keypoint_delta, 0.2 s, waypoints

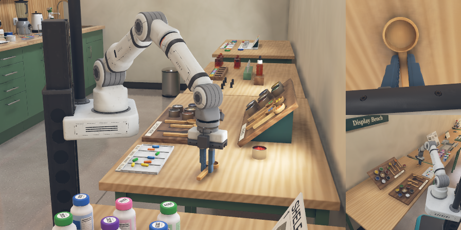R 101 519 1300, 0 100 0, 91 0 -41, 12. Base. Camera 541, 0 26 97, 100 1 0

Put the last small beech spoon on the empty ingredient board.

R488453555506500504493500499
